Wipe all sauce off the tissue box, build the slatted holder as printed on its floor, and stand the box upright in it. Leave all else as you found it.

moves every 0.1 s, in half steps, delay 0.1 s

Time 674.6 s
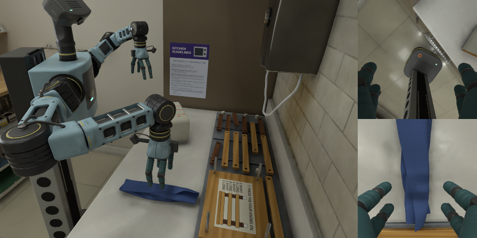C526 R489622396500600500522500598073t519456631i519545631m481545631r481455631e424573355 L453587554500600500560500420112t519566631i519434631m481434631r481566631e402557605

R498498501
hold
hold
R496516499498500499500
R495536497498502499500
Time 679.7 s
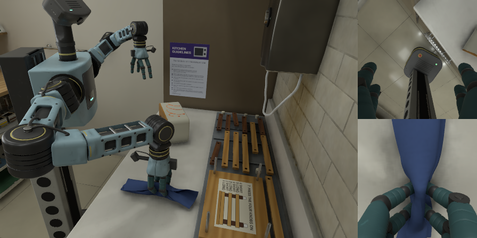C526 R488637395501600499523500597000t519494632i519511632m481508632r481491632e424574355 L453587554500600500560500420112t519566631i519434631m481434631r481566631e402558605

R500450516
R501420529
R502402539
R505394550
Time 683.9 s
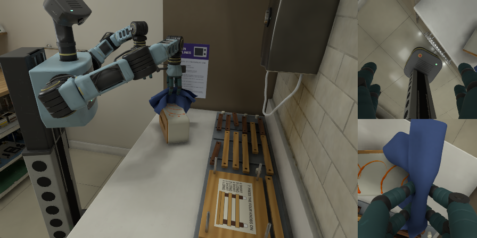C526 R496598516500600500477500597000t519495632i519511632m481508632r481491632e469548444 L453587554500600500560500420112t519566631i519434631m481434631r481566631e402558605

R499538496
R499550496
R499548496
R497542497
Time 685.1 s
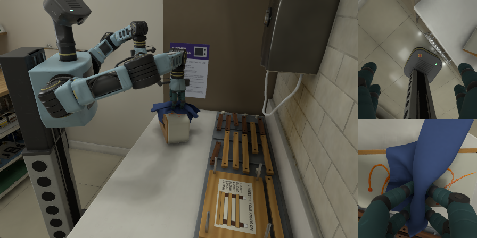C526 R501609497501600501477500597000t519495632i519511632m481508632r481492632e473550427 L453587554500600500560500420112t519566631i519434631m481434631r481566631e402558605

R523504391
R515504424
R507504455
hold
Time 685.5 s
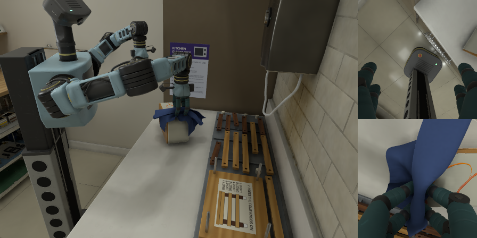C526 R505609481501600501477499597000t519495632i519511632m481508632r481492632e473550411 L453587554500600500560500420112t519566631i519434631m481434631r481566631e402558605

hold
hold
R499504496498500501500
hold
hold
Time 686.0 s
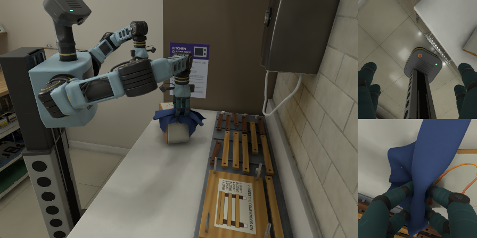C526 R505609480500600500477500597000t519495632i519511632m481508632r481492632e473550410 L453587554500600500560500420112t519566631i519434631m481434631r481566631e402558605

hold
hold
R475502482
R454502475
R447502503e494486493
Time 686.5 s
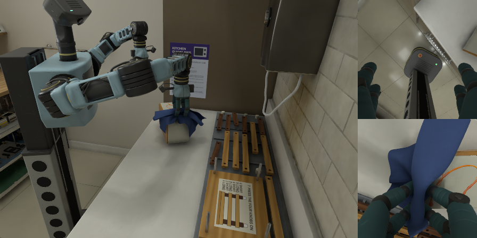C526 R504609479500600500477500597000t519495632i519511632m481508632r481491632e472550410 L453587554500600500560500420112t519566631i519434631m481434631r481566631e402558605

R452504547
R461504595
R464504625
R464504640
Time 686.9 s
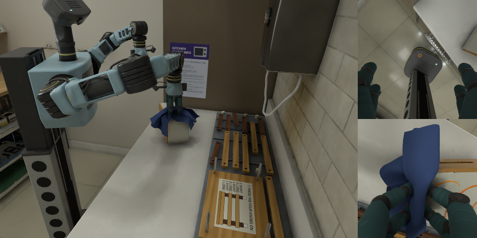C526 R497609486500600499477501597000t519495632i519511632m481508632r481491632e472548412 L453587554500600500560500420112t519566631i519434631m481434631r481566631e402558605

R462504642
R462504634
R469504618502498499500
R500504587
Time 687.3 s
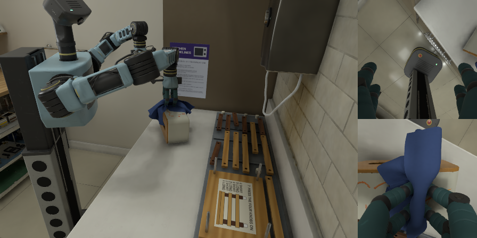C526 R491609508500600499477501597000t519495632i519511632m481508632r481491632e472549432 L453587554500600500560500420112t519566631i519434631m481434631r481566631e402558605

R531502550
R546504494
R543504443
R538504399
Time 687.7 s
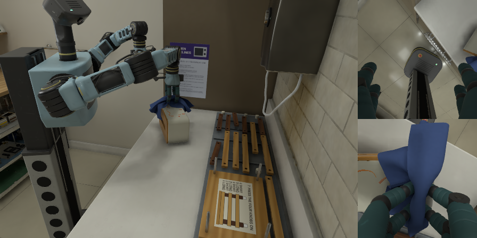C526 R495609515500600499476501597000t519495632i519511632m481508632r481492632e470551444 L453587555500600500560500420112t519566631i519434631m481434631r481566631e402558605

R535502371
R533502355
R532502353
R528502362
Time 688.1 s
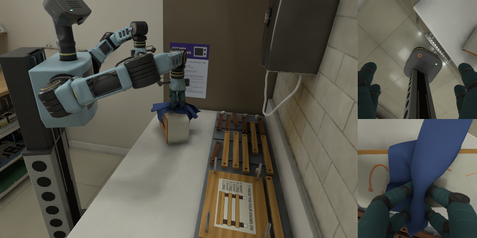C526 R501609496501600500476500597000t519495632i519511632m481508632r481492632e473550427 L453587554500600500560500420112t519566631i519434631m481434631r481566631e402558605

R522502379
R491502409
R461502446
R451502502
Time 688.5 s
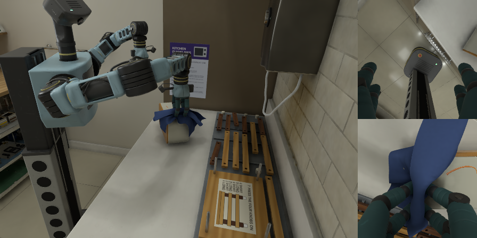C526 R503609479501600500477500597000t519495632i519511632m481508632r481492632e472550409 L453587554500600500560500420112t519566631i519434631m481434631r481566631e402558605

R454502553
R461504597
R462504625
R462504640
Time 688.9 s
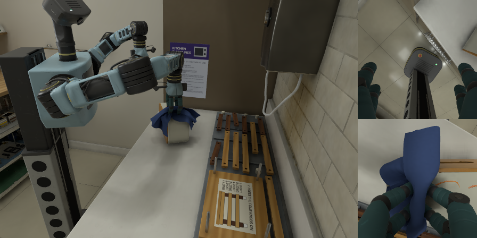C526 R497609486501600499477501597000t519495632i519511632m481508632r481491632e472549412 L453587554500600500560500420112t519566631i519434631m481434631r481566631e402558605

R461504642
R462504634
R470504617
R502504586
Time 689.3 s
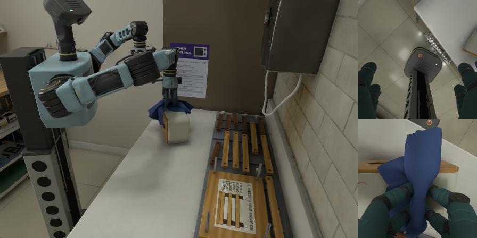C526 R491609508500600499477501597000t519495632i519511632m481508632r481491632e473549432 L453587554500600500560500420112t519566631i519434631m481434631r481566631e402558605

R533502549
R544502495
R541504444
R538504399
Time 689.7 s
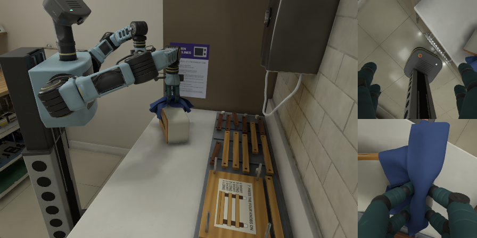C526 R495609515500600499476501597000t519495632i519511632m481508632r481492632e471552443 L453587555500600500560500420112t519566631i519434631m481434631r481566631e402558605

R535502371
R533502357e511490375
R532502353e501490376
R530502362
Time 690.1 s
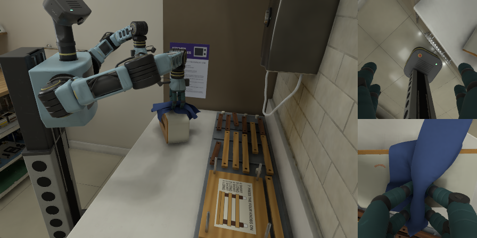C526 R501609496501600500476500597000t519495632i519511632m481508632r481492632e474550427 L453587554500600500560500420112t519566631i519434631m481434631r481566631e402557605

R526500376
R522492395
R517476413
R508450428
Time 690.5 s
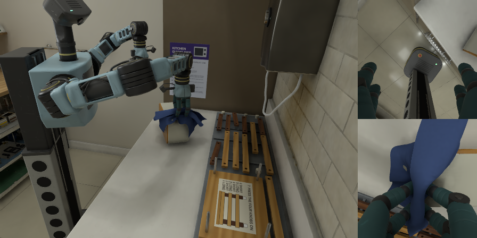C526 R506608477500600500476500597000t519495632i519511632m481508632r481492632e472550410 L453587554500600500560500420112t519566631i519434631m481434631r481566631e402558605

R497428433498504501500
R472432425498516501500
R450448412500528500500
R436466403500536500500
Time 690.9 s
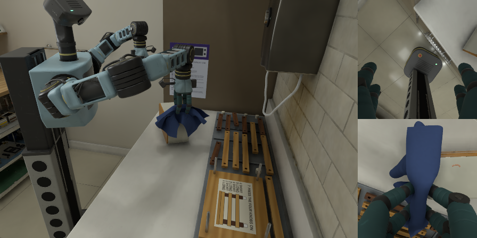C526 R505599466501600500481500598000t519495632i519511632m481508632r481492632e469547400 L453587554500600500560500420112t519566631i519434631m481434631r481566631e402558605

R432476404501536502500
R440484420499532502500
R453488440499524502500
R470494464
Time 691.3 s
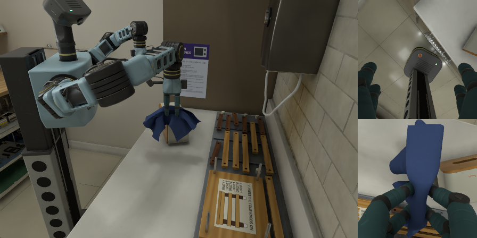C526 R495595452501600500499500600000t519495632i519511632m481508632r481492632e460546385 L453587554500600500560500420112t519566631i519434631m481434631r481566631e402558605

hold
hold
hold
hold
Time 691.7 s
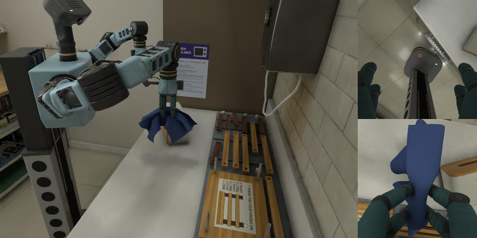C526 R492594449500600500504500600000t519495632i519511632m481508632r481492632e457547381 L453587554500600500560500420112t519566631i519434631m481434631r481566631e402558605

hold
hold
R498498501
hold
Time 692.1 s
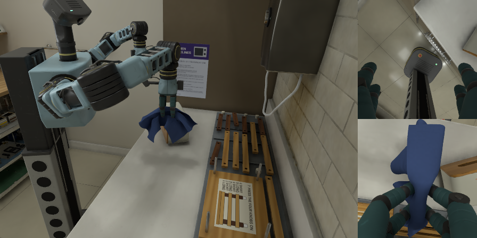C526 R492594449500600500504500600000t519495632i519511632m481508632r481492632e458547381 L453587554500600500560500420112t519566631i519434631m481434631r481566631e402558605

hold
R498500501
hold
hold
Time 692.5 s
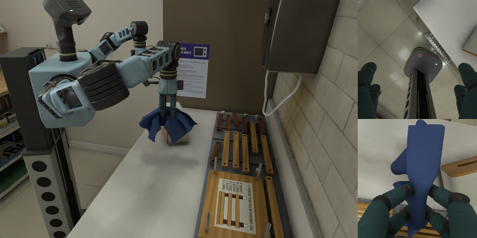C526 R492594449500600500504500600000t519495632i519511632m481508632r481492632e458547381 L453587554500600500560500420112t519566631i519434631m481434631r481566631e402558605

hold
hold
hold
hold
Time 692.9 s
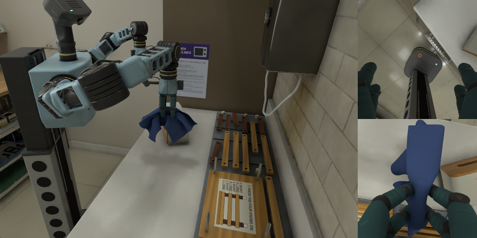C526 R492594449500600500504500600000t519495632i519511632m481508632r481492632e458547381 L453587554500600500560500420112t519566631i519434631m481434631r481566631e402558605

hold
R504492522500492500500
R513486548500482500500
R521480581500470500500e538474573
R525480605500462500500
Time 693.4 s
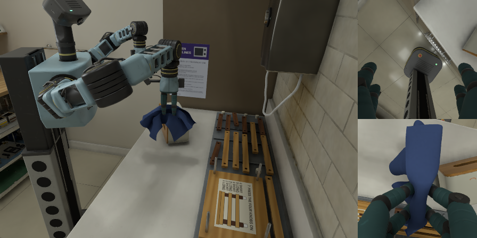C526 R494593453500600499498501600000t519495632i519511632m481508632r481492632e459546384 L453587554500600500560500420112t519566631i519434631m481434631r481566631e402558605

R519490621501464498500
R507502630501470498500
R492520630
R481534625
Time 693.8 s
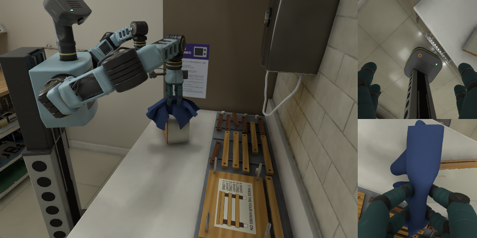C526 R497592472500600499480501598000t519495632i519511632m481508632r481492632e466542400 L453587554500600500560500420112t519566631i519434631m481434631r481566631e402558605

R478548605
R481558579
R487562547
R493562520
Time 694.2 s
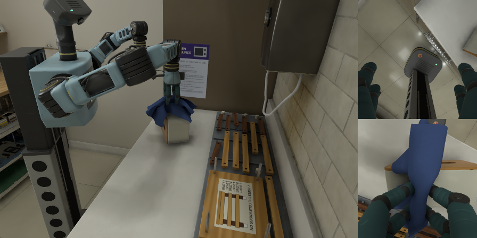C526 R494599489500600499477501597000t519495632i519511632m481508632r481492632e471543415 L453587554500600500560500420112t519566631i519434631m481434631r481566631e402558605

R495554505
R497544497
R502528477
R507514455
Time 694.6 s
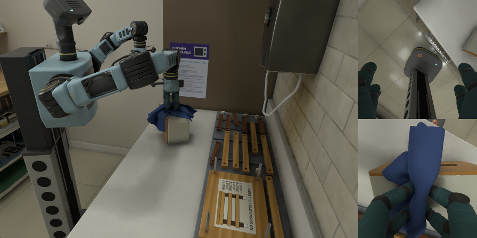C526 R494608490500600500478500597000t519495632i519511632m481508632r481492632e472547417 L453587554500600500560500420112t519566631i519434631m481434631r481566631e402558605

R511504437
R513504432
R509504446
R501504471
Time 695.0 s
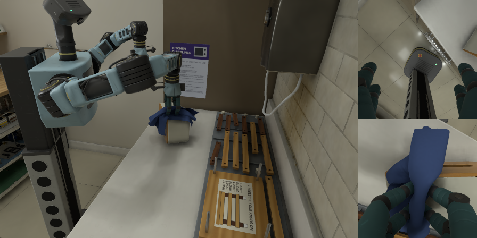C526 R496609482501600500477500597000t519495632i519511632m481508632r481492632e472548410 L453587554500600500560500420112t519566631i519434631m481434631r481566631e402558605

R491502506
R487502536
R482502556
R481502563
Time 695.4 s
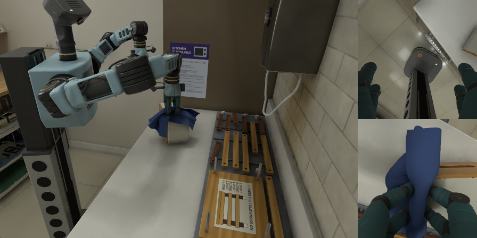C526 R495609483500600500478500597000t519495632i519511632m481508632r481492632e472548409 L453587554500600500560500420112t519566631i519434631m481434631r481566631e402558605

R488502549
R496502524
R503502489
R510502458
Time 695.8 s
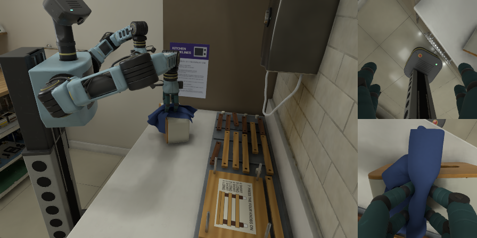C526 R493609490500600500478501597000t519495632i519511632m481508632r481492632e473548416 L453587554500600500560500420112t519566631i519434631m481434631r481566631e402558605

R513502439e491498451
R515502430
R514492428
R513480431
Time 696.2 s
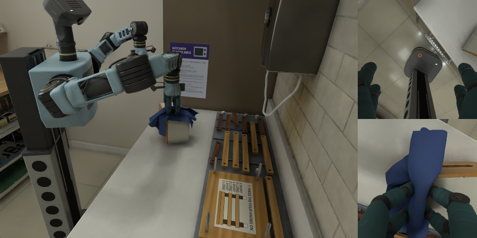C526 R496609482501600500477500597000t519495632i519511632m481508632r481492632e472547410 L453587554500600500560500420112t519566631i519434631m481434631r481566631e402558605

R510452435
R504430435500502500500
R493432425500512500500
R483446409500526500500
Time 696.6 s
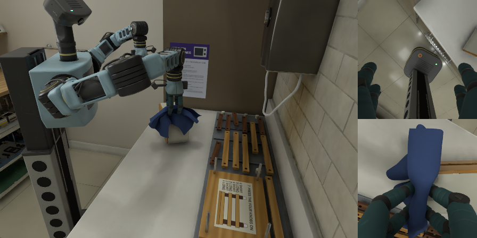C526 R497601471501600500478500598000t519495632i519511632m481508632r481492632e468546401 L453587554500600500560500420112t519566631i519434631m481434631r481566631e402558605

R476464399498536501500
R473474397499538502500
R475482411499532502500
R480488433500524500500
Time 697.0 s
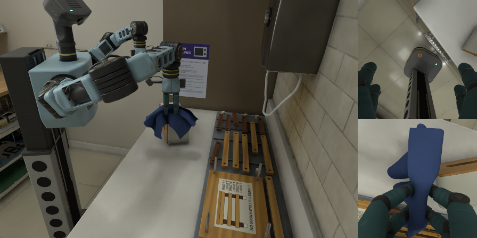C526 R494595456501600500496500600000t519495632i519511632m481508632r481492632e462545388 L453587554500600500560500420112t519566631i519434631m481434631r481566631e402558605

R487494458498516501500
hold
R496498493
hold
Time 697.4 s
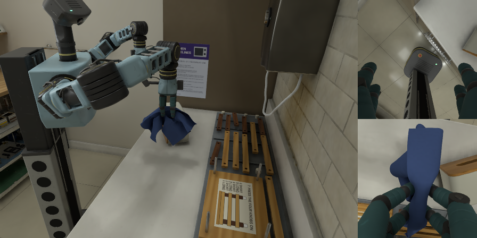C526 R492594449500600500505500600000t519495632i519511632m481508632r481492632e457546381 L453587554500600500560500420112t519566631i519434631m481434631r481566631e402558605

hold
hold
hold
hold
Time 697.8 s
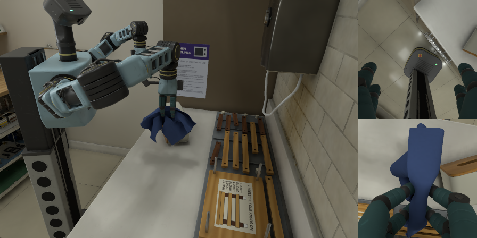C526 R492594449500600500505500600000t519495632i519511632m481508632r481492632e457546381 L453587554500600500560500420112t519566631i519434631m481434631r481566631e402558605

hold
hold
hold
hold
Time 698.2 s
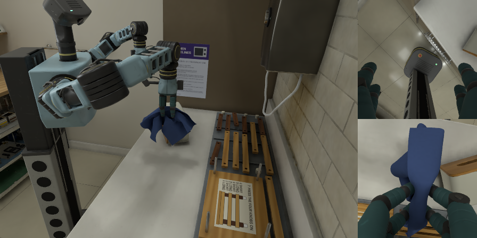C526 R492594449500600500505500600000t519495632i519511632m481508632r481492632e457546381 L453587554500600500560500420112t519566631i519434631m481434631r481566631e402558605

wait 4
R494506477500502500500
R488512454500504500500
R481520420500508500500e455526439
R477528396500510500500e439538425
R475532378500512500500
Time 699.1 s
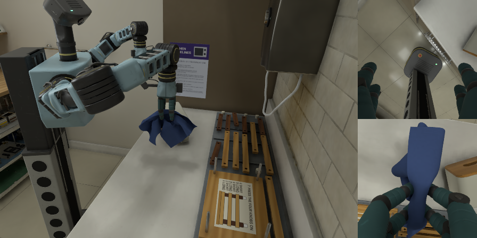C526 R491596443500600500507500600000t519495632i519511632m481508632r481492632e454548376 L453587554500600500560500420112t519566631i519434631m481434631r481566631e402558605

R473536371500514500500
R472538367500514500500
R470542367500514500500
R472550375498516501500
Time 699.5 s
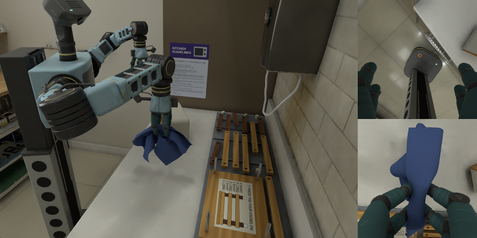C526 R488601423501600501514499599000t519495632i519511632m481508632r481492632e441558363 L453587554500600500560500420112t519566631i519434631m481434631r481566631e402558605

R475560387499516502500
R478568407
R483574428
R486580448
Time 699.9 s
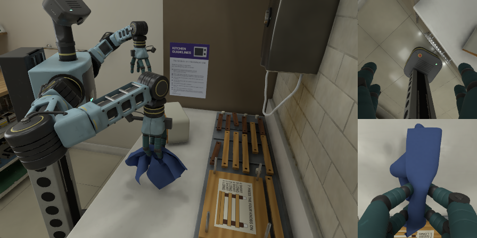C526 R484610405500600501521499598000t519495632i519511632m481508632r481492632e426570356 L453587554500600500560500420112t519566631i519434631m481434631r481566631e402558605

R491584465498502499500
R492588477
R495588487
R497580495
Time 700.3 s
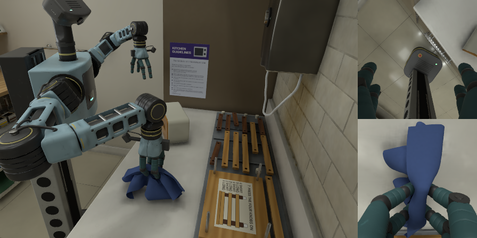C526 R482624398500600501523499597000t519495632i519511632m481508632r481492632e420575354 L453587554500600500560500420112t519566631i519434631m481434631r481566631e402558605

R498566499t500522487i500467479m500469480r500532479
R498542501t500511492i500478487m500480487r500520487
Rt500490499i500501497m500504498r500496497
Rt500476500i500519499m500522500r500479499
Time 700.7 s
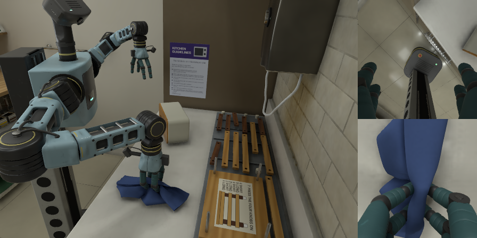C526 R482635397500600500523500597001t519494631i519511632m481508632r481491632e419576354 L453587554500600500560500420112t519566631i519434631m481434631r481566631e402558605

Rt500474500i500524500m500526500r500475500
Rt500482500i500520501
Rt500493500i500509500m500509500r500491500
Rt500499500
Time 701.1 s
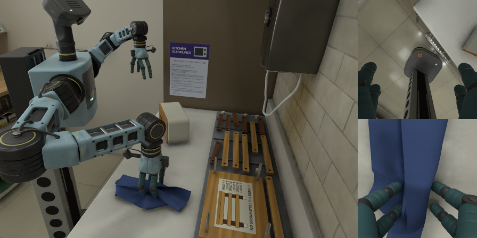C526 R482636397500600500523500597044t519469631i519530631m481530631r481470631e419576354 L453587554500600500560500420112t519566631i519434631m481434631r481566631e402558605

hold
hold
R501472498
R504446493500498500500
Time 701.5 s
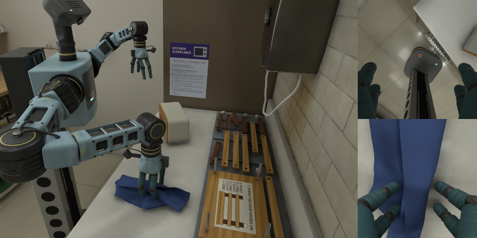C526 R482636397500600500523500597048t519468631i519532631m481532631r481468631e419576354 L453587554500600500560500420112t519566631i519434631m481434631r481566631e402558605

R513426472500492500500
R519420447500484500500e494504502
R524434426500474500500e494508500
R525450413500468500500e492510500
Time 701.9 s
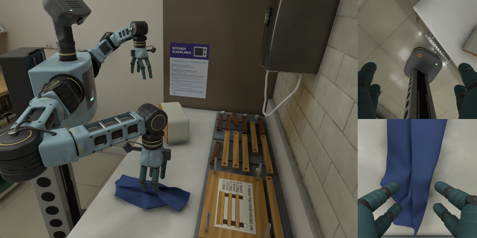C526 R484627393500600500519500598048t519468631i519532631m481532631r481468631e418576354 L453587554500600500560500420112t519566631i519434631m481434631r481566631e402558605

R522462410498460501500
R520468410498454501500
R519468413498450501500
R519468413498448501500
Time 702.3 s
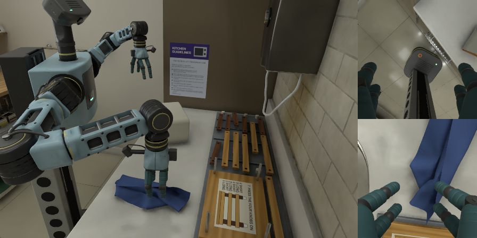C526 R488620379500600501499499600048t519468631i519532631m481532631r481468631e417577354 L453587554500600500560500420112t519566631i519434631m481434631r481566631e402558605

R518470419498448501500
R518472425498450499500m500499500r500501500
R514478441498458499500t500506500i500491499m500491499r500509499
R511482454498468499500t500505500i500495500m500495500r500505500
